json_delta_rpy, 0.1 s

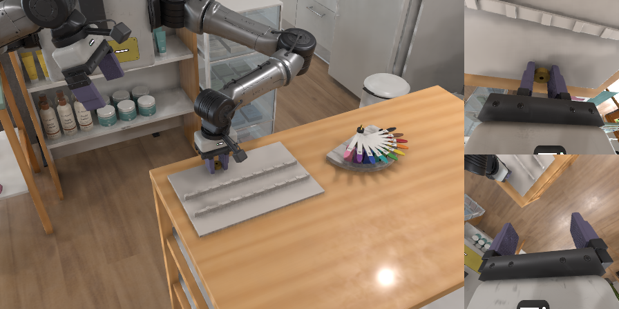R 527 -26 335, 13 31 -94, 88 -47 -3, 94. L 461 211 20, 0 0 -100, 9 -100 0, 25. Base. Camera 1290 -50 768, -72 27 -64, 35 94 0

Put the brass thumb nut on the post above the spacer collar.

{"left": {"position": {"x": 0.1, "y": 0.3, "z": 2.6}, "grip": 0.00}}
